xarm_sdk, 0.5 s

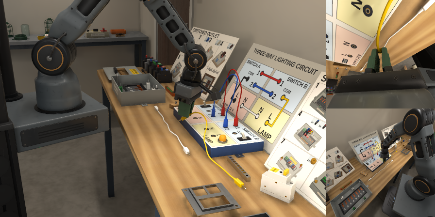R 408 -206 83, -7 14 -99, -90 -44 0, 11. Base. Camera -266 -1045 492, 54 77 -35, 82 -57 1
arm.set_servo_cartesian([407.7, -205.8, 83.4, 180.0, 8.9, -63.9])
arm.set_gripper_position(96)
base.move(0.0, 0.0, 0.0)

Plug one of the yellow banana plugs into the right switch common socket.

arm.set_servo_cartesian([418.6, -252.4, 100.5, 180.5, -10.1, -37.8])
arm.set_gripper_position(0)
base.move(-0.1, 0.0, 0.0)
